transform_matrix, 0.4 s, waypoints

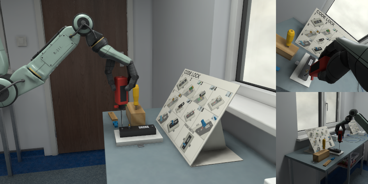R 525 -71 229, 3 0 -100, 94 -35 2, 36, tips 9 27 148, 28 78 150, 6 86 150, -16 76 146. Base. Camera 193 -800 398, 47 85 -24, 87 -49 -1
matrix: 0.350 0.937 0.025 0.525 0.937 -0.350 0.005 -0.071 0.013 0.022 -1.000 0.229; gripper: 0.036; thumb: 0.009 0.027 0.148; index: 0.028 0.078 0.150; middle: 0.006 0.086 0.150; ring: -0.016 0.076 0.146
base: 0.000 0.000 0.000

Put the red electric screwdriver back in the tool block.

matrix: 0.348 0.937 0.023 0.523 0.938 -0.348 0.005 -0.074 0.013 0.020 -1.000 0.233; gripper: 0.021; thumb: 0.032 0.068 0.134; index: 0.027 0.061 0.144; middle: 0.005 0.070 0.145
